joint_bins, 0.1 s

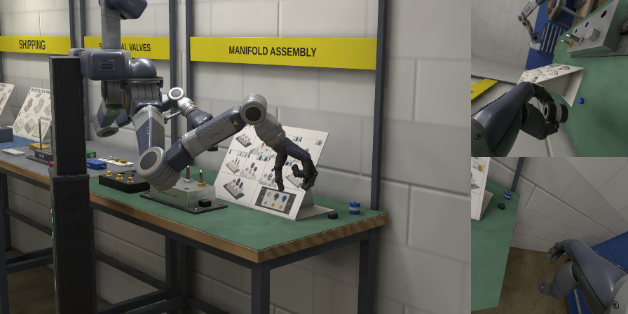R joints 89 60 -46 80 63 -87 -24, 402 -586 179, 0 0 -100, 99 -10 0, 49, tips 15 15 124, 24 79 125, 6 79 125, -10 40 66, -21 39 60. L joints 87 59 -79 105 107 -69 -92, 442 244 169, 53 -20 -82, 5 98 -21, 35, tips 14 -22 124, 23 -72 125, 6 -72 125, -10 -43 56, -22 -42 51. Torso joints 663. Base. Camera -320 -2139 571, 33 93 -18, 94 -34 0

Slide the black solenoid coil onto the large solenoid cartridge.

128 128 128 127 128 128 128 131 128 128 128 128 128 128 128 128 128 128 128 128 128 128 128 128 128 128 128 128 128 128 53 128 128 128 128 128 128 128 128 128 128 128 128 128 128 128 128 119 112 139
